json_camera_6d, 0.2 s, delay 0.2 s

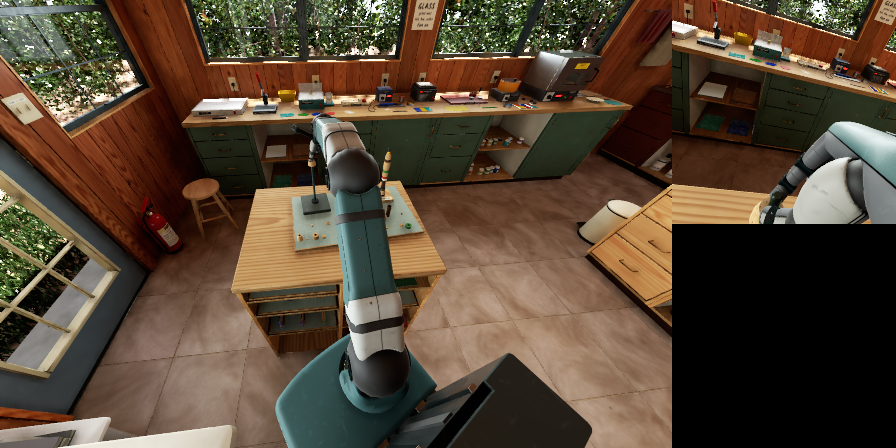R -97 -271 917, -39 55 74, 30 -68 66, 0, tips 16 35 123, 16 55 124, 6 44 71. Base. Camera 724, 0 -71 -71
{"arm": {"position": [-0.097, -0.271, 0.917], "rotation": [-0.870, -0.483, -0.104, 0.301, -0.684, 0.665], "gripper": 0.000, "thumb": [0.016, 0.035, 0.123], "index": [0.016, 0.055, 0.124], "middle": [0.006, 0.044, 0.071]}, "base": [0.000, 0.000, 0.000]}

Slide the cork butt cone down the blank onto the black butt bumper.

{"arm": {"position": [-0.098, -0.204, 0.984], "rotation": [-0.872, -0.481, -0.092, 0.301, -0.675, 0.674], "gripper": 0.000, "thumb": [0.016, 0.043, 0.121], "index": [0.017, 0.048, 0.122], "middle": [0.006, 0.044, 0.066]}, "base": [0.000, 0.000, 0.000]}
